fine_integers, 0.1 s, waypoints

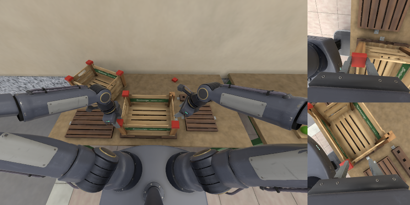R 338 -135 228, 17 30 -94, 87 -49 0, 60. L 285 200 183, -11 -10 -99, 99 0 -11, 42. Base. Camera 42 1 747, 56 1 -83, 1 -100 0
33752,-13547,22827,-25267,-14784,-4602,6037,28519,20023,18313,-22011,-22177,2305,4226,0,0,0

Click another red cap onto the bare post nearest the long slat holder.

33788,-13457,22812,-25190,-14804,-4636,6037,28372,20289,17743,-22595,-22632,2377,3126,-33,-11,-3
